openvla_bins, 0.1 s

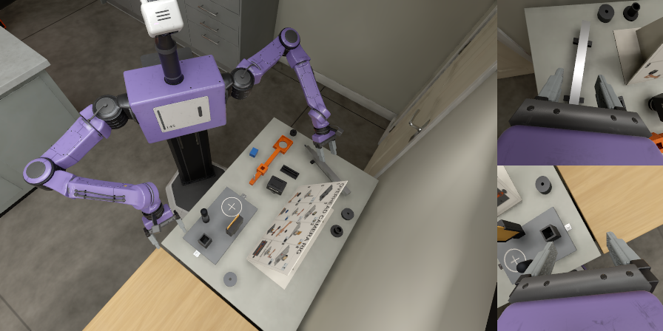R -287 259 981, 24 78 58, -83 47 -30, 94. L 367 -47 1243, 31 83 45, -83 47 -30, 60. Base. Camera 1166, 5 -47 -88

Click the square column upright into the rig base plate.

128 128 128 128 128 128 255 127 130 132 125 130 127 164 128 128 128
